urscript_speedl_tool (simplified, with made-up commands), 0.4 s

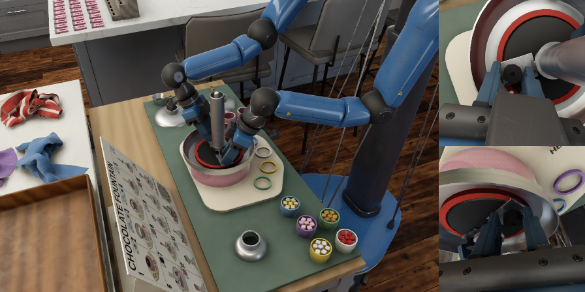R -51 717 915, 44 89 -13, 28 0 96, 33. L 0 719 805, -45 89 5, 11 0 99, 33. Base. Camera 835, -2 64 76, 100 3 0

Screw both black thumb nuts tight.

right: speedl(in_tool([0.001, -0.001, 0.000, -0.15, 0.00, -0.30]), a=5)
right: rq_move(255)
left: speedl(in_tool([-0.001, -0.001, -0.001, 0.15, 0.01, -0.31]), a=5)
left: rq_move(255)
set_base([0.000, 0.000, 0.000])
